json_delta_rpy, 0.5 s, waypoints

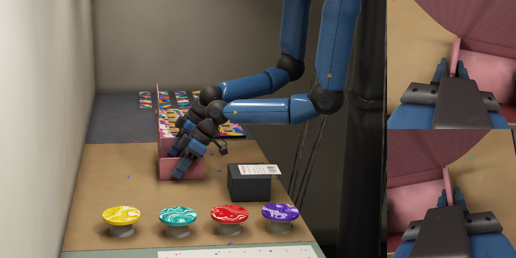R 506 -105 26, 56 -2 -83, -2 -100 0, 18. L 508 95 26, 55 0 -83, -2 -100 0, 28. Base. Camera 652 1875 717, -10 -95 -30, -99 11 0

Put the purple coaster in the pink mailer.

{"right": {"position": {"x": -14.3, "y": -8.3, "z": 70.5}, "rotation": {"roll": 0.8, "pitch": -4.2, "yaw": 4.1}, "grip": 0.40}, "left": {"position": {"x": -23.9, "y": 32.5, "z": 76.4}, "rotation": {"roll": -0.4, "pitch": -1.1, "yaw": 0.0}, "grip": 0.42}, "base": {"forward": 0.1, "left": 0.0, "turn_left": 0.0}}
